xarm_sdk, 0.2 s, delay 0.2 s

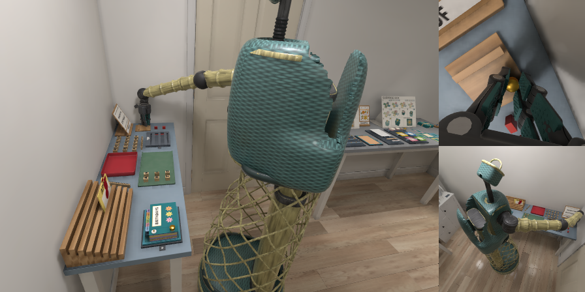R 960 -466 832, 0 0 -100, -26 -97 0, 18. Base. Camera -16 912 1596, 23 -84 -50, -95 -30 8
arm.set_servo_cartesian([960.3, -465.7, 832.3, -179.9, -0.1, -15.0])
arm.set_gripper_position(136)
base.move(0.0, 0.0, 0.0)

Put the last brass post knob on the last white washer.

arm.set_servo_cartesian([955.0, -457.5, 885.4, -179.8, -0.3, -13.4])
arm.set_gripper_position(0)
base.move(0.1, 0.0, 0.0)
